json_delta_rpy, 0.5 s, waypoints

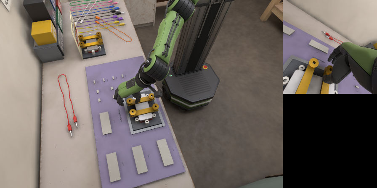R 449 -688 75, 0 0 -100, -19 -98 0, 46, tips 15 16 124, 21 77 126, 4 77 125, -13 78 121. Base. Camera 795 -738 728, -49 15 -86, 28 96 1

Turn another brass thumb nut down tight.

{"arm": {"position": {"x": 20.9, "y": 18.5, "z": -1.3}, "rotation": {"roll": 0.2, "pitch": -1.4, "yaw": 0.1}, "thumb": {"thumb_x": 0.1, "thumb_y": 0.5, "thumb_z": 0.0}, "index": {"index_x": 0.0, "index_y": -0.5, "index_z": -0.4}, "middle": {"middle_x": 0.0, "middle_y": 0.4, "middle_z": -0.1}, "ring": {"ring_x": 0.1, "ring_y": -0.4, "ring_z": 0.3}}, "base": {"forward": 0.0, "left": 0.0, "turn_left": 0.1}}
